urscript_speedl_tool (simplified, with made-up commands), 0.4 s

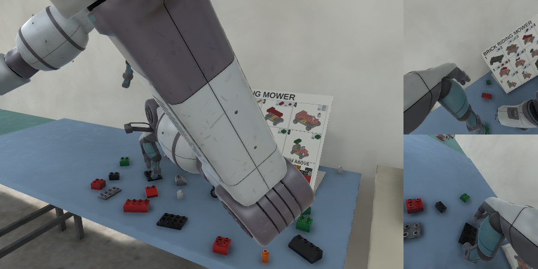R -169 423 916, 0 100 0, -37 0 93, 40, tips 22 16 146, 22 100 147, 9 54 93. L -191 141 994, 0 100 0, -56 0 -83, 119, tips 21 14 152, 30 -130 154, 6 -130 154. Base. Camera 447, 0 31 95, 100 1 0

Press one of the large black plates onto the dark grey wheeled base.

right: speedl(in_tool([-0.002, -0.001, 0.010, 0.00, 0.01, -0.01]), a=5)
right: rq_move(168)
right: set_thumb([0.000, 0.000, 0.000])
right: set_index([0.000, 0.000, 0.000])
right: set_middle([0.000, 0.000, 0.000])
left: speedl(in_tool([0.000, 0.000, 0.000, 0.00, 0.00, 0.00]), a=5)
left: rq_move(0)
left: set_thumb([0.000, 0.000, 0.000])
left: set_index([0.000, 0.000, 0.000])
left: set_middle([0.000, 0.000, 0.000])
set_base([0.000, 0.000, 0.000])
